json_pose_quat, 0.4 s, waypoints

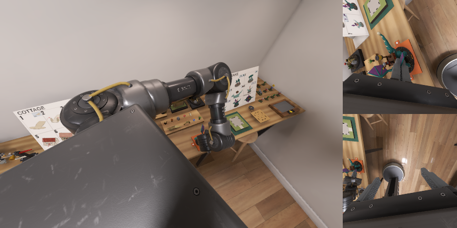R 513 -280 449, 0 0 -100, 0 -100 0, 110. L 467 145 103, 55 12 -83, -71 -46 -54, 1. Base. Head 50 53. Camera 98 57 760, 39 47 -80, 77 -64 0
{"right": {"position": [0.513, -0.280, 0.449], "rotation": [0.000, -1.000, 0.000, 0.000], "gripper": 0.110}, "left": {"position": [0.467, 0.145, 0.103], "rotation": [0.198, -0.827, 0.479, -0.217], "gripper": 0.001}, "base": [0.000, 0.000, 0.000], "head": [0.880, 0.919]}

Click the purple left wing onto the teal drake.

{"left": {"position": [0.466, 0.146, 0.102], "rotation": [0.200, -0.828, 0.479, -0.211], "gripper": 0.024}}
